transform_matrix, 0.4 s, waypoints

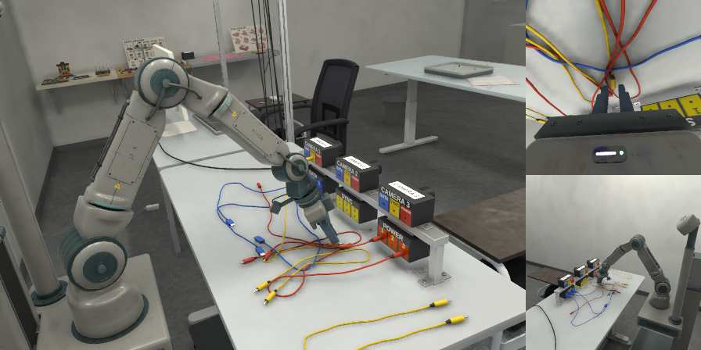R 618 -14 31, 41 -17 -90, 37 93 0, 18. Base. Camera 166 -804 609, 30 87 -40, 93 -37 -9
matrix: -0.833 0.374 0.407 0.618 0.336 0.927 -0.166 -0.014 -0.440 -0.002 -0.898 0.031; gripper: 0.018
base: 0.000 0.000 0.000

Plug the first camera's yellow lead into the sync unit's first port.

matrix: -0.837 0.365 0.408 0.617 0.327 0.931 -0.163 -0.013 -0.439 -0.003 -0.898 0.017
